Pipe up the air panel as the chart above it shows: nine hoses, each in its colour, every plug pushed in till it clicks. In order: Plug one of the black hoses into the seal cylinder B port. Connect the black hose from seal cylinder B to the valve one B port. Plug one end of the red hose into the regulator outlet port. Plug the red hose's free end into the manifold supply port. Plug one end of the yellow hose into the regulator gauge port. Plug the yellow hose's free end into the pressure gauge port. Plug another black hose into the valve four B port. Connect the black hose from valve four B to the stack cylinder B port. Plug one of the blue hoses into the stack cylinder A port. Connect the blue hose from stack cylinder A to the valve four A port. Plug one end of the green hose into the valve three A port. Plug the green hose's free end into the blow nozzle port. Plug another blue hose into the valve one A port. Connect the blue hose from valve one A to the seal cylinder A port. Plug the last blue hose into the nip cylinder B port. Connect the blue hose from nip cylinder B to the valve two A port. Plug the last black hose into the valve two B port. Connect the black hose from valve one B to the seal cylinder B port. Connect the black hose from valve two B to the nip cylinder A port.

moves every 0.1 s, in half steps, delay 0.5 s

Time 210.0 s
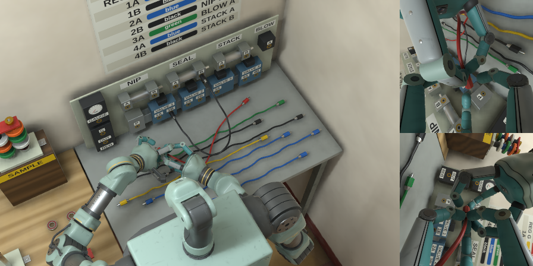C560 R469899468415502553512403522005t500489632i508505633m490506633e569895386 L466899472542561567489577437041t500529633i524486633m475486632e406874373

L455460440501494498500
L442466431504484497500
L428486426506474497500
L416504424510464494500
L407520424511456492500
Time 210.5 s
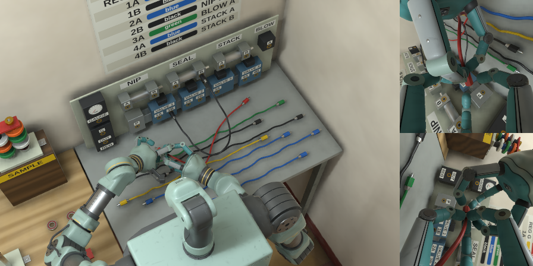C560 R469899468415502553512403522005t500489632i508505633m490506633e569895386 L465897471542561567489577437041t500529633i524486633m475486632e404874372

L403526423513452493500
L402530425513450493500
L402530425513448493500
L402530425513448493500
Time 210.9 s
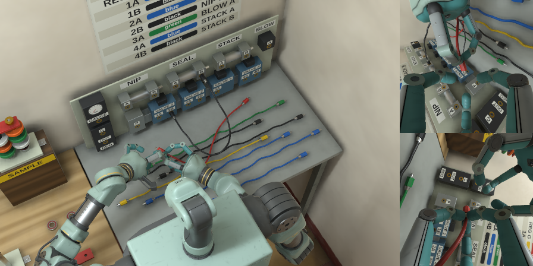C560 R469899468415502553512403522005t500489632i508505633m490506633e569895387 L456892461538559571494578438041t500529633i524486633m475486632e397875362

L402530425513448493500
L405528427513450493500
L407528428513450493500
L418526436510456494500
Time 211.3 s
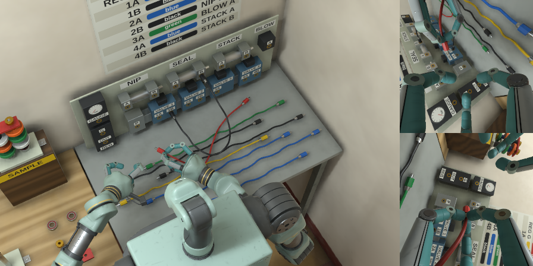C560 R469899468415502553512403522005t500489632i508505633m490506633e569895387 L443895451524554581510581442041t500529633i524486633m475486632e397881341

L434520449509464496500
L457512466506476497500
L478506482
hold
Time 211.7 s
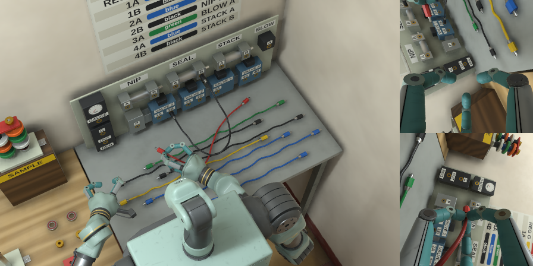C560 R469899468415502553512403522005t500489632i508505633m490506633e569895387 L424900438499547588530584455041t500529633i524486633m475486632e404886320

hold
hold
hold
L512496502500502500500
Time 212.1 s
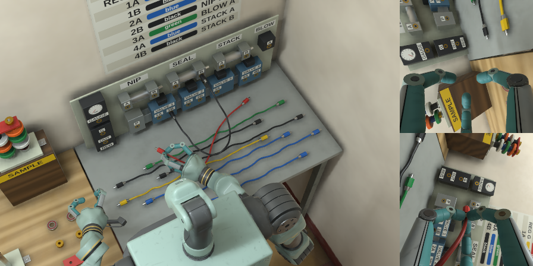C560 R469899468415502553512403522005t500489632i508505633m490506633e569895387 L412904429482543588541585467041t500529633i524486633m475486632e413888308

L525496509500506500500
L548498516500512500500
L567498524499518502500e500506530
L582498530499520502500e502508535
L583496531500522500500
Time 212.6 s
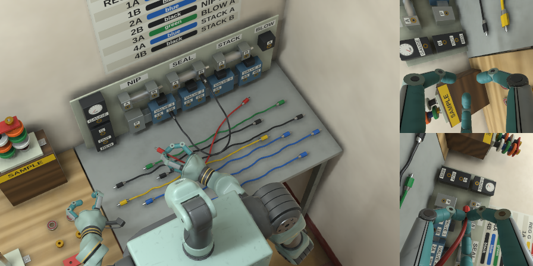C560 R469899468415502553512403522005t500489632i508505633m490506633e569895387 L410905428480542588542585469041t500529633i524486633m475486632e414889307

L572498527500518500500
L553498519500514500500
L533498511
hold
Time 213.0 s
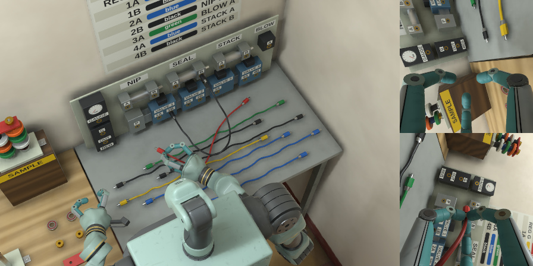C560 R469899468415502553512403522005t500489632i508505633m490506633e569895387 L416905430484543589541585467041t500529633i524486633m475486632e415889309

hold
hold
hold
B500504500
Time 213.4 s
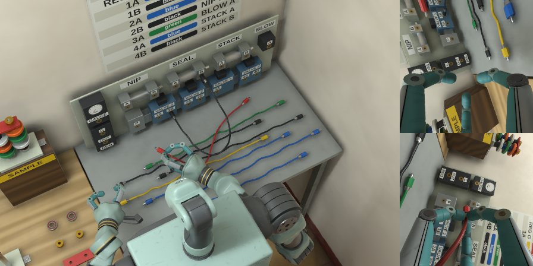C560 R469899468415502553512403522005t500489632i508505633m490506633e569894387 L428905435493543590537585462041t500529633i524486633m475486632e416891315

B500514500
B500528500
B500543500
B500554500
B500560499
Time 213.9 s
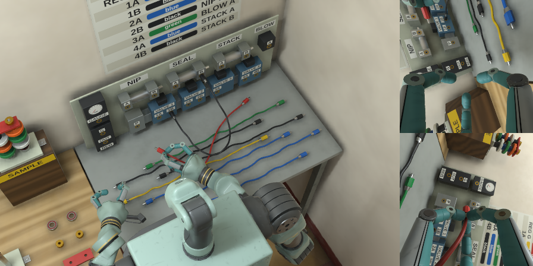C560 R469899468415502553512403522005t500489632i508505633m490506633e569894387 L430905436495543590536585462041t500529633i524486633m475486632e416891316

B500561499
B500556499
B500548500
B500535500
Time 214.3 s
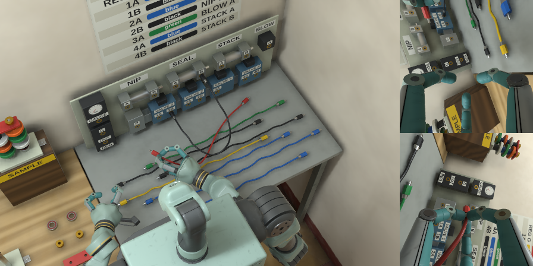C560 R462899464415502553512403522005t500489632i508505633m490506633e560895382 L423904432495543590536585462041t500529633i524486633m475486632e407891311

B500520500
hold
hold
hold
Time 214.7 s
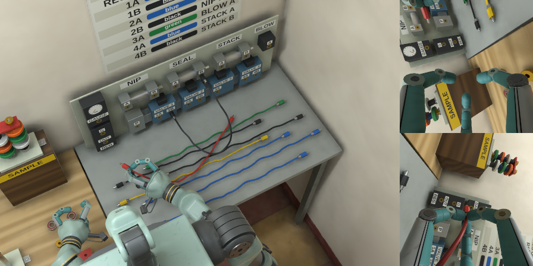C560 R439899452415502553511403522005t500489632i508505633m490506633e539894371 L400905420495542590536585462041t500529633i524486633m475486632e387891300

hold
hold
hold
hold
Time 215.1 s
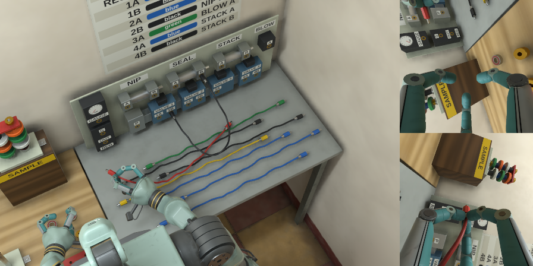C560 R430898447415502553511403522005t500489632i508505633m490506633e531894367 L392905415495543590536585462041t500529633i524486633m475486632e378891296

hold
hold
hold
hold
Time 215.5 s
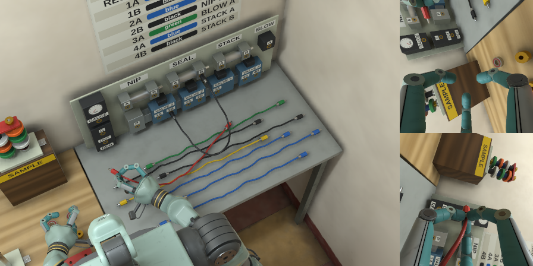C560 R432899448415502553512403522005t500489632i508505633m490506633e531894367 L394905417495543590536585462041t500529633i524486633m475486632e378891296

hold
hold
R495498502500498496500
R488500505500496491500
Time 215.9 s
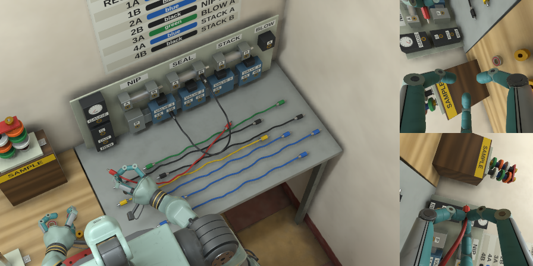C560 R431899448415502553512403522005t500489632i508505633m490506633e531894367 L393905416495543590536585462041t500529633i524486633m475486632e378891296

R476502512502492483500
R466508518502490474500
R453512525503486465500
R445514532502486458500
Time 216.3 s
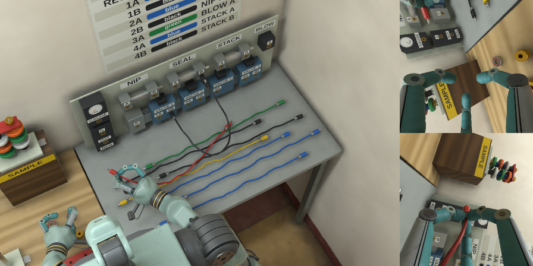C560 R432899448415502553512403522005t500489632i508505633m490506633e531894367 L393905416495543590536585462041t500529633i524486633m475486632e378891296

R441518535502486458500
R438518535503488461500
R440522532504494471500
R441524530508502484500
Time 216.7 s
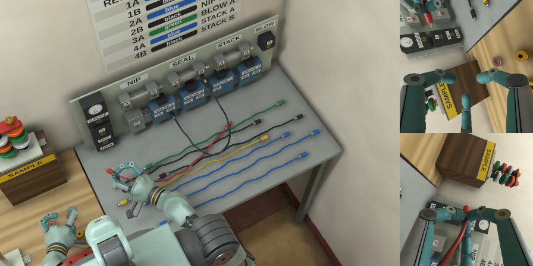C560 R428899449414508550504402521005t500489633i508505633m490506633e527895368 L393905416495543590536585462041t500529633i524486633m475486632e378891296

R445530527511514501500
R446532526515522515500
R447536524516528525500
R451536524518532530500t500514490i483490484m518489484
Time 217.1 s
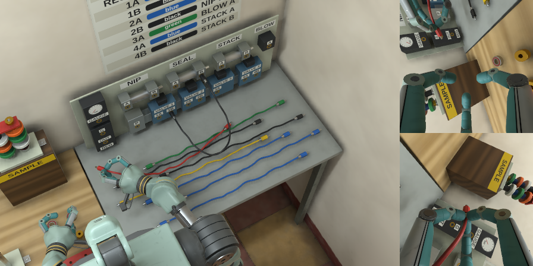C560 R420903454414524544483403520005t500489633i508505633m490506633e515896376 L393905416495543590536585462041t500529633i524486633m475486632e378891296

R463534523512532533500t500515489i481489482m520488482
R479532523506532532500t500517487i479488479m522487479
R503526520496530534500
R521520516487528534500
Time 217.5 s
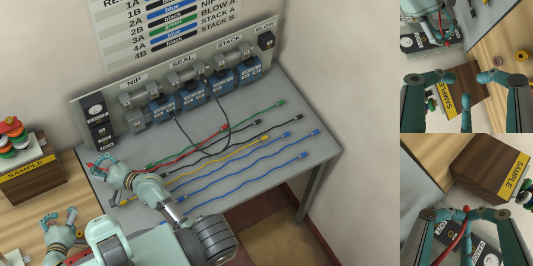C560 R410908460417527548477404516005t500489633i508505633m490506633e504896378 L393905416495543590536585462041t500529633i524486633m475486632e378891296

R536512512479524536500
R543508509474522536500
R547508509473520538500
R550508508471520537500
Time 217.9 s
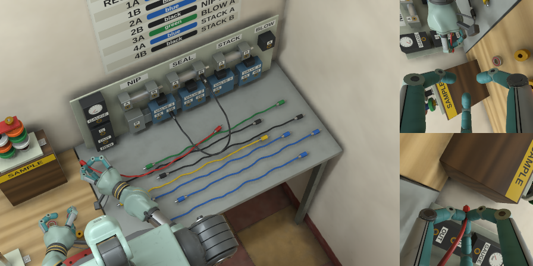C560 R402913464423509563496401510005t500489633i508505633m490505633e500895381 L393905416495543590536585462041t500529633i524486633m475486632e378891296

R549506510471520537500e513504489
R550506508471522537500e510504485
R550506508471522537500e507504483
R549508510472520535500e506504480
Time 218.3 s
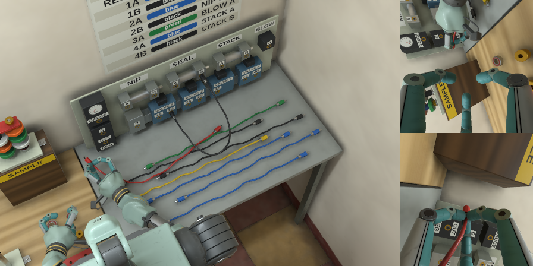C560 R407916467432502573517403519005t500489633i508505633m490505633e500895382 L393905416495543590536585462041t500529633i524486633m475486632e378891296

R544506514475518534500e499504484
R536508517477518531500e497502494
R524510528480514526500e487498511
R508512536485512519500e480492530
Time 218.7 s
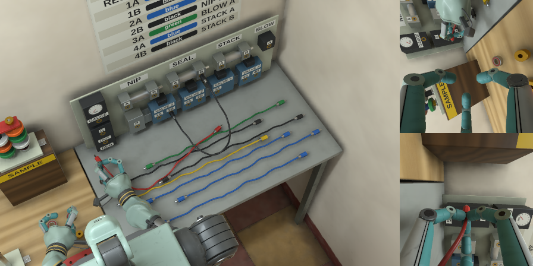C560 R414918469440501580539413530005t500489633i508505633m490505633e502896380 L393905416495543590536585462041t500529633i524486633m475486632e378891296

R495510545491506513500
R485512546
R484508539
R487506529
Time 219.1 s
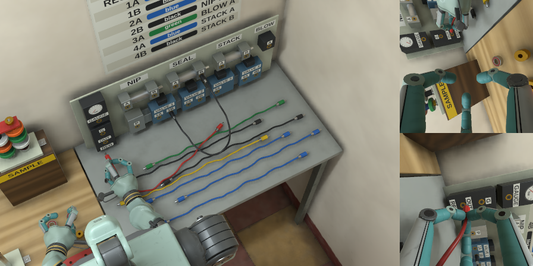C560 R422919471449503586558427537005t500489633i508505633m490505633e503896377 L393905416495543590536585462041t500529633i524486633m475486632e378891296

R492502516
hold
hold
hold
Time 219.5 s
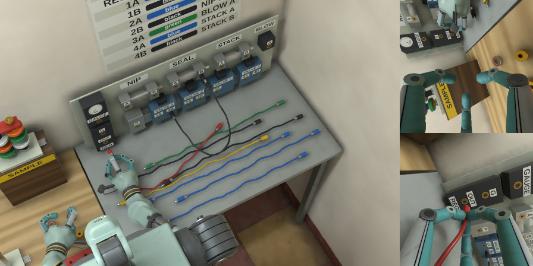C560 R422922478453504588566436538005t500489633i508505633m490505633e500895383 L393905416495543590536585462041t500529633i524486633m475486632e378891296

hold
hold
hold
R503498499
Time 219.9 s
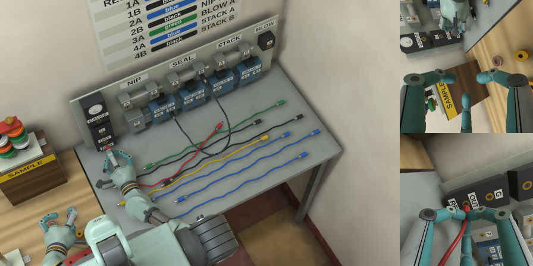C560 R420923482453504588566436538005t500489633i508505633m490505633e498893388 L393905416495543590536585462041t500529633i524486633m475486632e378891296

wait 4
R501496503498502499500
R499496506495502497500
R495496509
R494496511495502497500
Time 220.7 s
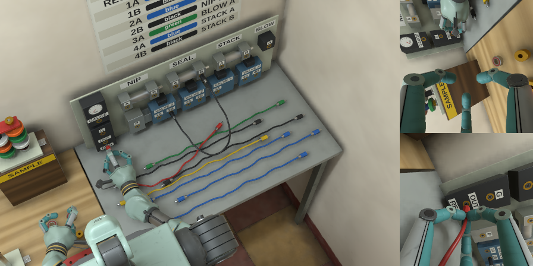C560 R420923482453504588566436539005t500489633i508505633m490505633e497893388 L393905416495543590536585462041t500529633i524486633m475486632e378891296

R496496512
R497496510
R499498506
hold
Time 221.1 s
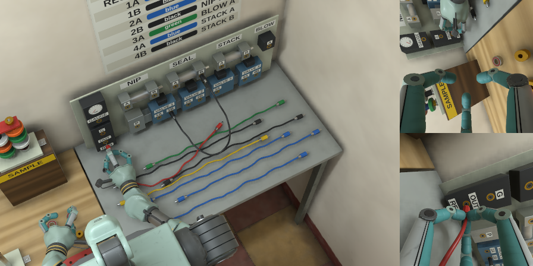C560 R420923482454506588566436539005t500489633i508505633m490505633e497893387 L393905416495543590536585462041t500529633i524486633m475486632e378891296

hold
hold
R497496505
R494494511
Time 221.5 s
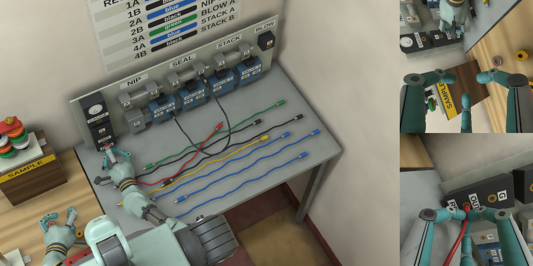C560 R419923484454508589565436540005t500489633i508505633m490505633e495893388 L393905416495543590536585462041t500529633i524486633m475486632e378891296

R492492516
R491492522
R490492524
R488490527
R486488531
